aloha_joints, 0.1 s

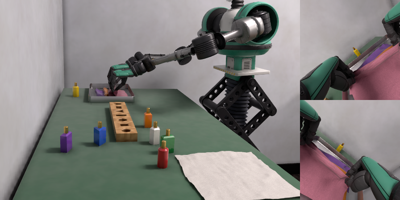R joints 35 34 -38 85 16 -39 35, 649 -198 54, 37 6 -93, 92 10 37, 0, tips 15 33 124, 21 48 125, 3 47 125, -13 47 122, -28 49 109. L joints 74 18 -97 72 9 -46 88, 657 -9 59, 38 -7 -92, -91 12 -39, 0, tips 16 -34 124, 21 -47 124, 4 -44 122, -13 -47 122, -28 -49 109. Torso joints 289. Base. Camera 777 1437 370, -21 -95 -24, -98 20 5
[1.298, 0.306, -1.697, 1.259, 0.164, -0.807, 1.542, 0.00, 0.016, -0.034, 0.124, 0.021, -0.047, 0.124, 0.004, -0.044, 0.122, -0.013, -0.047, 0.122, -0.028, -0.049, 0.109, 0.618, 0.594, -0.670, 1.483, 0.274, -0.676, 0.617, 0.00, 0.015, 0.033, 0.124, 0.021, 0.048, 0.125, 0.003, 0.047, 0.125, -0.013, 0.047, 0.122, -0.028, 0.049, 0.109, 0.289, 0.000, 0.000, 0.000]

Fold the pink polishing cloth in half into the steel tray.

[1.302, 0.261, -1.718, 1.156, 0.174, -0.747, 1.549, 0.00, 0.020, -0.072, 0.104, 0.018, -0.026, 0.114, 0.005, -0.041, 0.120, -0.013, -0.047, 0.122, -0.028, -0.050, 0.109, 0.660, 0.558, -0.685, 1.391, 0.287, -0.636, 0.590, 0.00, 0.020, 0.070, 0.106, 0.018, 0.026, 0.114, 0.005, 0.037, 0.119, -0.013, 0.047, 0.122, -0.028, 0.049, 0.109, 0.289, 0.000, 0.000, 0.000]
